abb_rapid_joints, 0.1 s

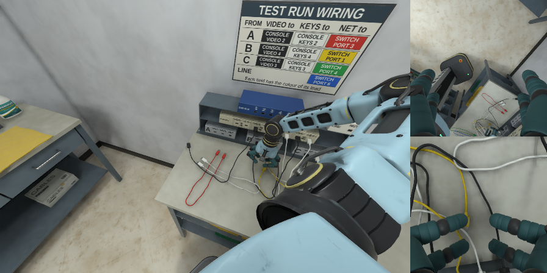R joints 19 111 -62 113 98 -45 -16, 276 -501 71, -1 4 -100, 94 34 0, 23, tips 19 -19 109, 19 20 109, -19 20 109, -19 -20 109. L joints 148 17 -146 40 -33 115 -17, 501 276 574, 0 0 -100, 91 -43 0, 112, tips 19 66 131, 19 -66 131, -19 -66 131, -19 66 131. Torso joints 765. Base. Head -38 45. Camera 117 -52 647, 56 -44 -71, -62 -79 0
T_ROB_R: MoveAbsJ [19.3,110.7,-62.4,112.8,98.0,-45.3,-16.0], vmax, fine, tool0;
T_ROB_R: g_MoveTo 22.7;
T_ROB_R: Set_thumb [18.6,-19.3,109.0];
T_ROB_R: Set_index [18.6,19.6,108.8];
T_ROB_R: Set_middle [-18.6,19.7,108.8];
T_ROB_R: Set_ring [-18.6,-19.6,108.9];
T_ROB_L: MoveAbsJ [147.6,16.8,-145.8,40.0,-33.4,114.9,-17.1], vmax, fine, tool0;
T_ROB_L: g_MoveTo 111.7;
T_ROB_L: Set_thumb [18.6,66.1,131.1];
T_ROB_L: Set_index [18.6,-66.1,131.0];
T_ROB_L: Set_middle [-18.6,-66.1,131.0];
T_ROB_L: Set_ring [-18.6,66.1,131.0];
Set_torso [764.6];
Set_base [0.0,0.0,0.0];
Set_head [-38.1,45.0];

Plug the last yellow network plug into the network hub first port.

T_ROB_R: MoveAbsJ [17.0,106.3,-63.8,110.4,93.5,-42.1,-13.6], vmax, fine, tool0;
T_ROB_R: g_MoveTo 22.4;
T_ROB_R: Set_thumb [18.6,-19.5,108.5];
T_ROB_R: Set_index [18.6,19.4,108.3];
T_ROB_R: Set_middle [-18.6,19.7,108.5];
T_ROB_R: Set_ring [-18.6,-19.5,108.6];
T_ROB_L: MoveAbsJ [147.8,16.9,-145.8,40.4,-33.5,114.8,-17.0], vmax, fine, tool0;
